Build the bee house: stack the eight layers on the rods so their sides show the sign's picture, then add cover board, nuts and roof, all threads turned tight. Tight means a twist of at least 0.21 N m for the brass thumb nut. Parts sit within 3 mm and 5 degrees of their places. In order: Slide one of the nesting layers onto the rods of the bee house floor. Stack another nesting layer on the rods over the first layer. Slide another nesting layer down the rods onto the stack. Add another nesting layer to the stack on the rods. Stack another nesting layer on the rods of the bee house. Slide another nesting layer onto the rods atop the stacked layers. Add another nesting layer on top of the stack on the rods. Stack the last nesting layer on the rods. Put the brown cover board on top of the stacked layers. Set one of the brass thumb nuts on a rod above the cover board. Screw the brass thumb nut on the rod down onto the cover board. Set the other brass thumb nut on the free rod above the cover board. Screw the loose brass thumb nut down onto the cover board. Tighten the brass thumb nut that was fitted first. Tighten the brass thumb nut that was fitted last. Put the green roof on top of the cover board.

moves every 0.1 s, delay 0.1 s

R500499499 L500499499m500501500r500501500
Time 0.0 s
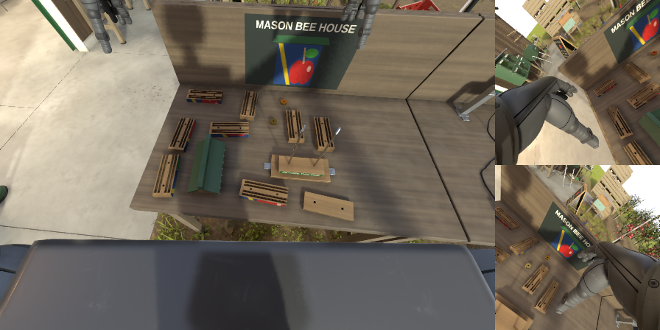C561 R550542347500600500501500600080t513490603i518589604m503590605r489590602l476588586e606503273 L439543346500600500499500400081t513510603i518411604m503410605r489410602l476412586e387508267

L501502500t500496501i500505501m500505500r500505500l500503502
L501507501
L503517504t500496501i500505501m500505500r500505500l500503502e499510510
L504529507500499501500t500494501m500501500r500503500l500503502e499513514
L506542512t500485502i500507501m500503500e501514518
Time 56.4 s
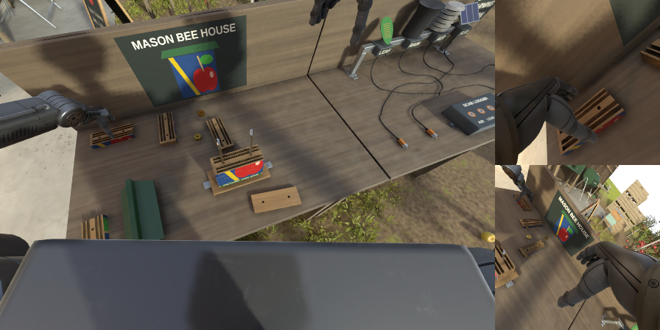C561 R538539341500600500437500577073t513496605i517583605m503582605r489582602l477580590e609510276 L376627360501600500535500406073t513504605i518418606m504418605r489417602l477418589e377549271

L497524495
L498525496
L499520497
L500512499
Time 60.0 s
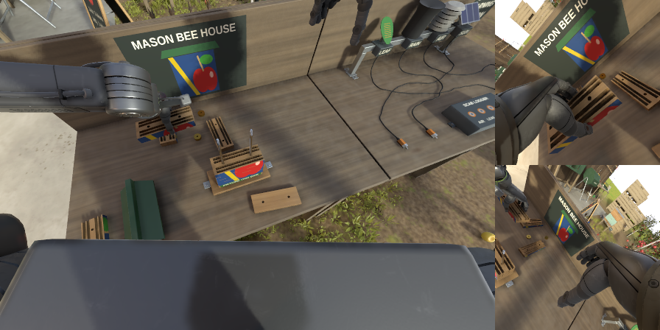C562 R538539341500600500437500577073t513496605i517583605m503582605r489582602l477580590e609510276 L451590334501600501534501406052t511493605i518429605m503428606r489428602l477432591e387530284

L563464477e568427521
L563465477e574425510
L563466477e579427499
L565470476t502469494i499517498l500499500e584432489
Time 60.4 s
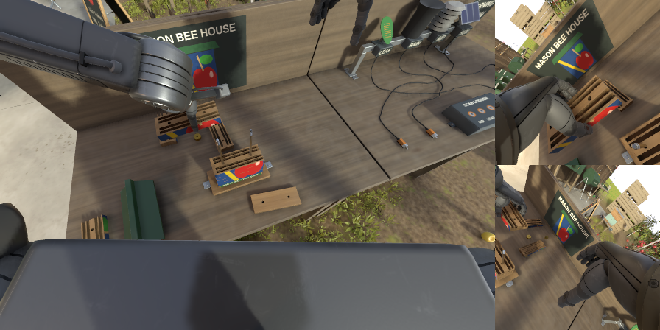C562 R538539341500600500437500577073t513496605i517583605m503582605r489582602l477580590e609510276 L470580327500600501533501405052t511493605i518429605m504428606r489428602l477433591e406508292

L565476476500501500500e585441482
L559490478e576461487
L549504482e563481496
L532513488e543496505
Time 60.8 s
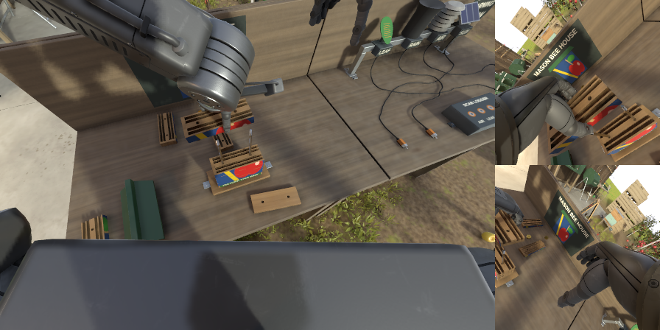C561 R538539341500600500437500577073t513496605i517583605m503582605r489582602l477580590e609510276 L489573321499600501532501405052t512493605i518429605m504428606r489428602l477433591e431489288

L517516493e526503508
L506512496e513504506
Le505503504
hold
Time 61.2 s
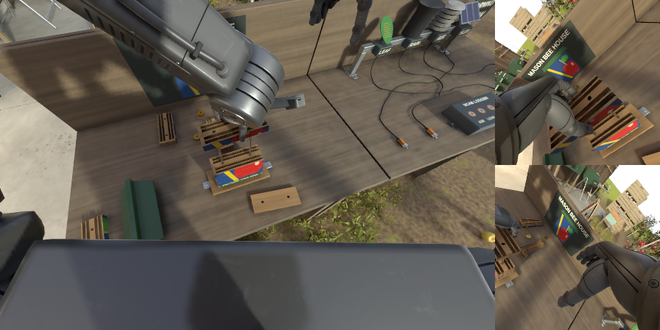C562 R538539341500600500437500577073t513496605i517583605m503582605r489582602l477580590e609510276 L495577319499600501532501405052t512493605i518429605m504428606r489428602l477433591e442488290

hold
hold
Lt503469494m500511498
hold
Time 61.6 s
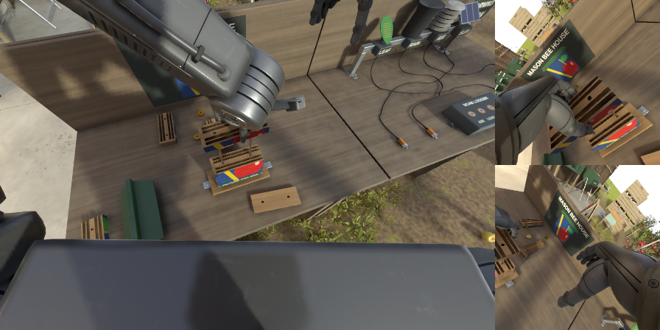C561 R538539341500600500437500577073t513496605i517583605m503582605r489582602l477580590e609510276 L495578318500600501532501405052t512493605i518429605m504428606r489428602l477433591e443488290

hold
L498500499
L497500500t501469494m500510498l500501500
hold
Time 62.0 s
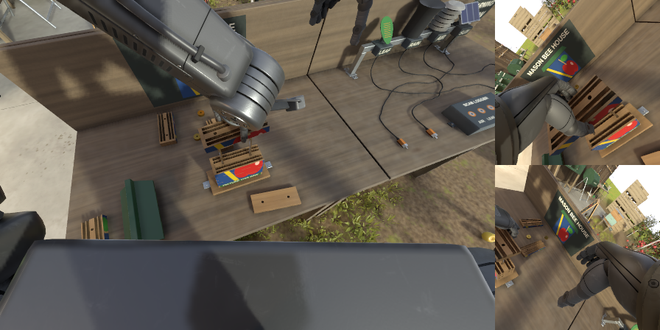C561 R538539341500600500437500577073t513496605i517583605m503582605r489582602l477580590e609510276 L495578318500600500532501405052t514493605i518429605m504429606r489429602l477432591e443488290

hold
L499499499
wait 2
L499502499500501500500t500469494
L499505499
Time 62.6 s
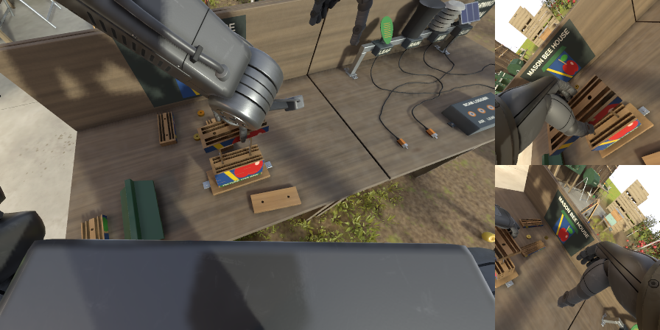C561 R538539341500600500437500577073t513496605i517583605m503582605r489582602l477580590e609510276 L495578319500600500532501405052t514493605i518429605m504429606r489429602l477433591e442488290

L499508499
L499509499500501500500
L499508499
L499507499
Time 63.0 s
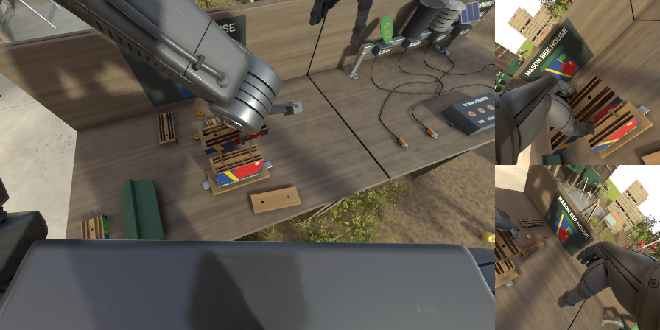C561 R538539341500600500437500577073t513496605i517583605m503582605r489582602l477580590e609510276 L495580319500600500531500405052t514493605i518429605m503429606r489429602l477433591e443489291

L499505499t499469494
hold
hold
hold
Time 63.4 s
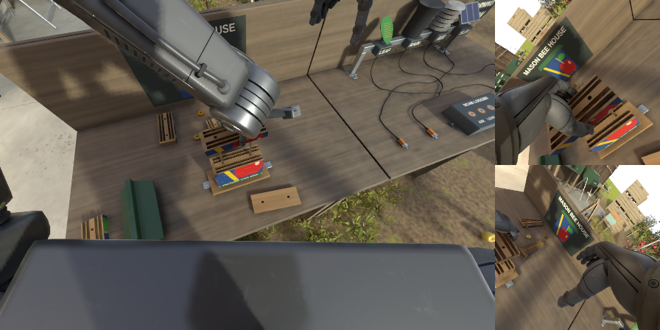C561 R538539341500600500437500577073t513496605i517583605m503582605r489582602l477580590e609510276 L495582319500600500530500405052t513493605i518429605m503429606r489429602l477433591e444490292

hold
L499504498
L499511498
L499525499e513511512
L499537499e514524523
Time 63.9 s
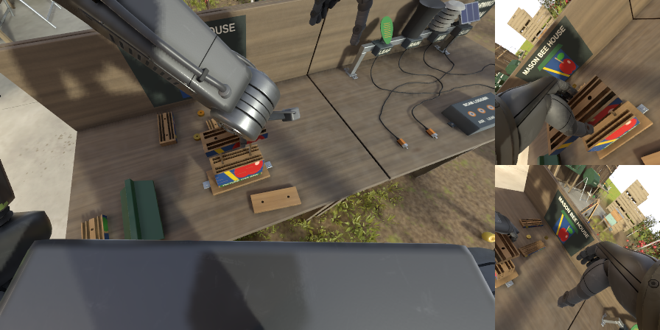C561 R538539341500600500437500577073t513496605i517583605m503582605r489582602l477580590e609510276 L495584319500600500530501405052t513493605i518429605m504429606r489429602l477433591e444491293

L499547499e514536531
L499552498e515541533
L498548498e516537527
L499540498e515530520
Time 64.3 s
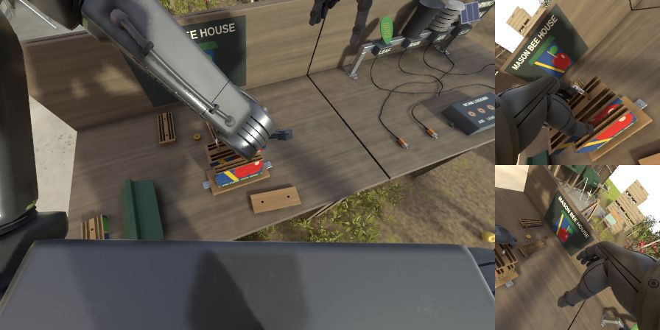C561 R538539341500600500437500577073t513496605i517583605m503582605r489582602l477580590e609510276 L495596319499600500530500405052t513493605i518429605m504429606r489429602l477433591e449500301

L498529498e511522513
L498521498t499476497i500513499m500508499r500503500e508516509
Lt499492500i500504500m500503500r500501500
Lt500501500i500499500m500499500r500499500l500499500
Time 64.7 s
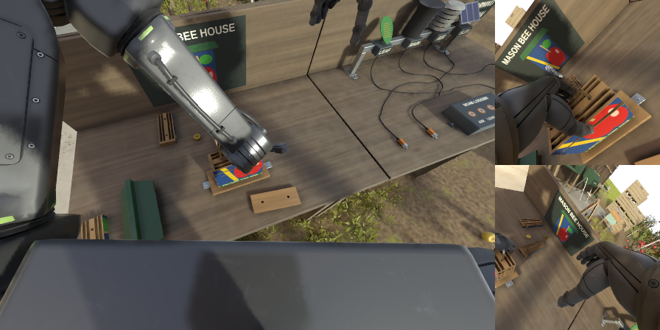C562 R538539341500600500437500577073t513496605i517583605m503582605r489582602l477580590e609510276 L495608319499600500530500405053t513494605i518428605m503428606r489429602l477433591e453507306

L499502499t500501500i500499500m500499500r500499500l500498500
Lt500501500i500498500m500498500r500498500
Lt500502500i500498500m500498500r500497500l500497500
Lt500505500i500494500m500494500r500494500l500494500
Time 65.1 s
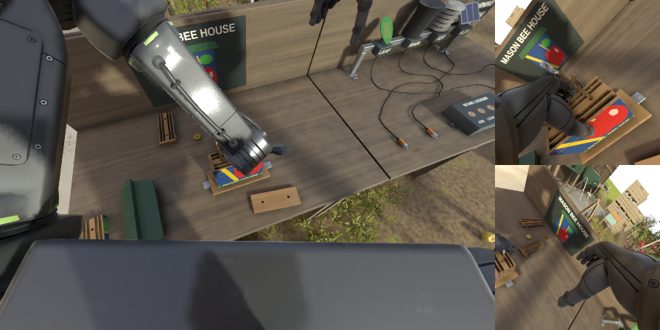C561 R538539341500600500436500577073t513496605i517583605m503582605r489582602l477580590e609510276 L495609319499600500530501405057t513496605i518426605m503426606r489427602l477432591e454509306

Lt500508500i500491500m500491500r500491500l498485497
L499500499t499506500i500494500l500486496
Li500497500l500493497
hold
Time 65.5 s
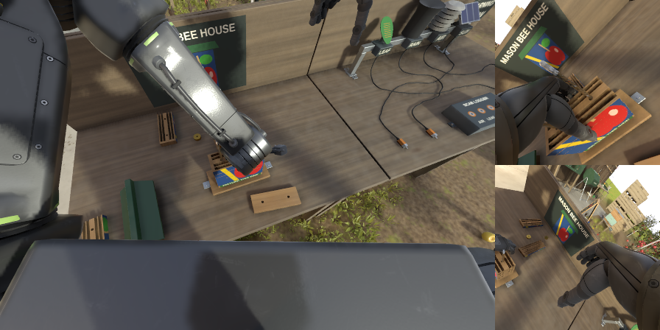C562 R538539341500600500437500577073t513496605i517583605m503582605r489582602l477580590e609510276 L495609319499600500530501405073t513504605i518418606m503418606r489418602l476417588e454509306

hold
L499494499
L499487499
L499472499
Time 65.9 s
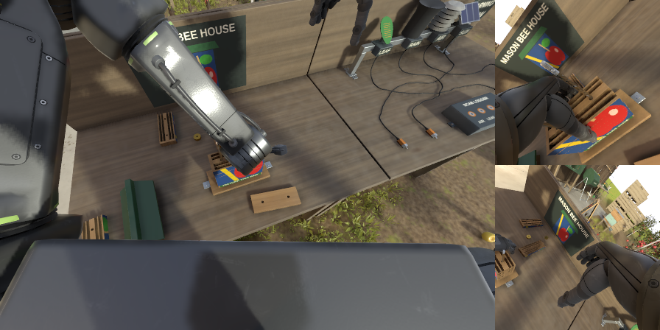C561 R538539341500600500437500577073t513496605i517583605m503582605r489582602l477580590e609510276 L495608318500600500530500405074t512504605i518418606m503417606r489417602l477420590e454509306

L499459499
L499444499e475464475
L498434500e469460469
L493430502500503499500e460462466
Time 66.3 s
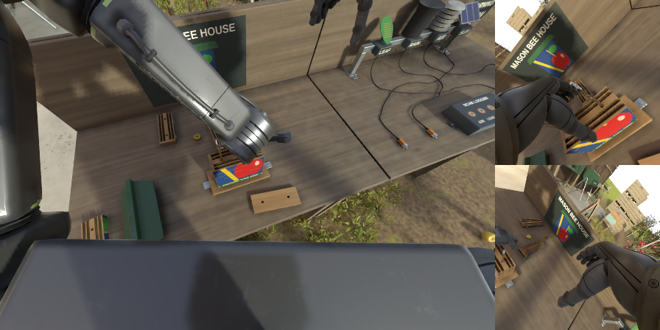C562 R538539341500600500436500577073t513496605i517583605m503582605r489582602l477580590e609510276 L495598319500600500531501405074t512504605i518418606m503417606r489417602l477420590e449502302

L485432505500506499500e449469465
L469442512500514500500
L454452519500521500500
L443462525500527500500
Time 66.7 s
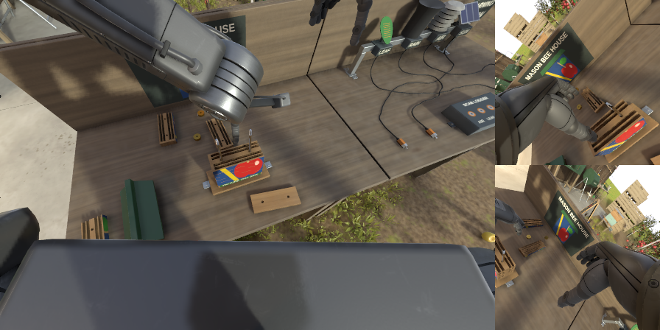C561 R538539341500600500436500577073t513496605i517583605m503582605r489582602l477580590e609510276 L489575321500600500523500403074t512504605i518418606m503417606r489417602l477420590e434491292

L437468528500531500500e397537467
L434474529500533500500e402552466
L433481531501535500500e411565467
L433495532501537501500e428568469
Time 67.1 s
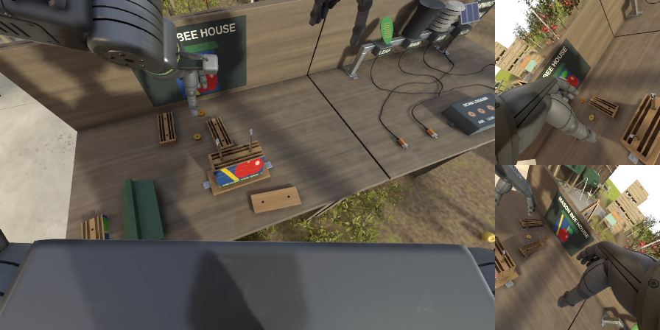C561 R538539341500600500436500577073t513496605i517583605m503582605r489582602l477580590e609510276 L472565330501600499490499400074t512504605i518418606m503417606r489417602l477420590e404499281

L435510533501538501500e446564474
L441527533501537501500e461561483
L447541532501535500500e474552491
L454551530501532500500e484544499
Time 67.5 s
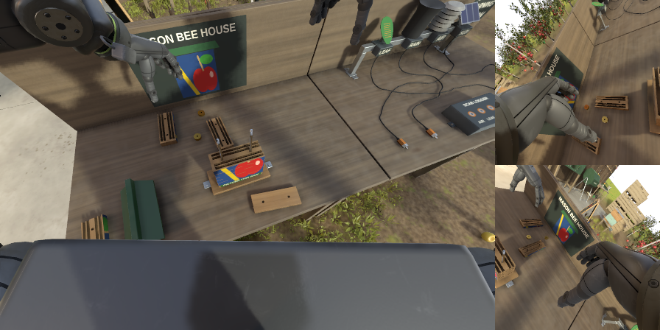C561 R538539341500600500436500577073t513496605i517583605m503582605r489582602l477580590e609510276 L453568340501600499453499412074t512504605i518418606m503417606r489417602l477420590e384519273

L458557528502530500500
L462561527502528501500
L464563526502527501500
L467564525501525501500
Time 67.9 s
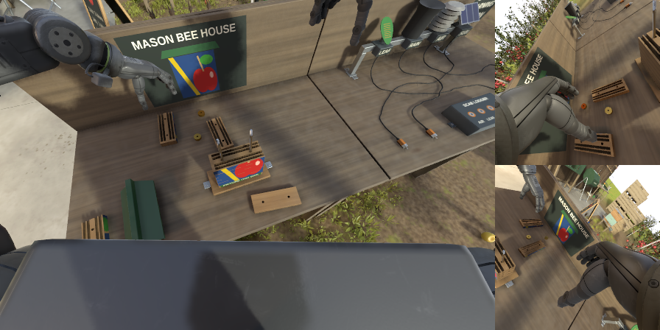C561 R538539341500600500437500577073t513496605i517583605m503582605r489582602l477580590e609510276 L439586350501600499427500431074t512504605i518418606m503417606r489417602l477420590e380532273

L469565524501524500500
L470566524501524500500
L471565523501523500500e521535533
L475562520502520500500e523533532
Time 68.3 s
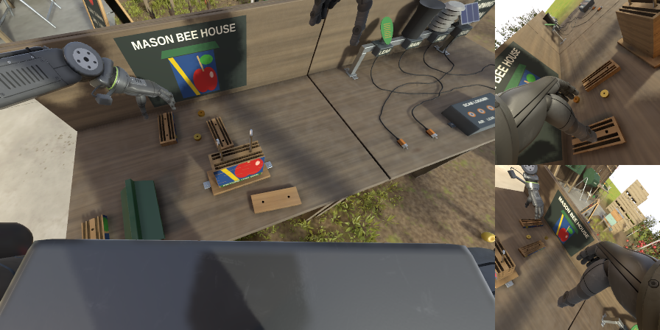C562 R538539341500600500437500577073t513496605i517583605m503582605r489582602l477580590e609510276 L429606358501600498412500452074t512504605i518418606m503417606r489417602l477420590e383541281

L479555516502517500500
L486543511502512500500
L491530506501508501500
L496517502
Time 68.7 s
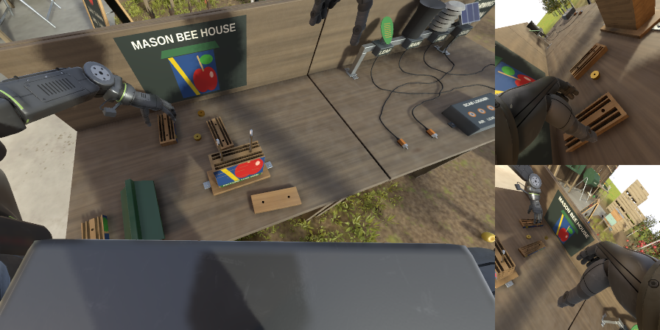C562 R538539341500600500437500577073t513496605i517583605m503582605r489582602l477580590e609510275 L423622362501600499406501467074t512504605i518418606m503417606r489417602l477420590e390551289

hold
L500503499
hold
hold
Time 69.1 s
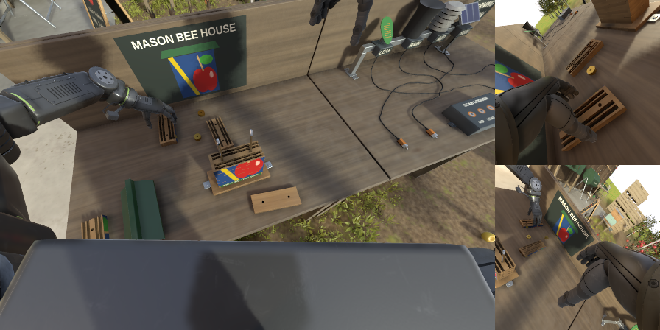C562 R538539341500600500437500577073t513496605i517583605m503582605r489582602l477580590e609510276 L422626363500600499404500471074t512504605i518418606m503417606r489417602l477420590e391554291

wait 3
L501498499
hold
hold
L501499499
hold
hold
L501503499
L501509499501500500500
L501518499
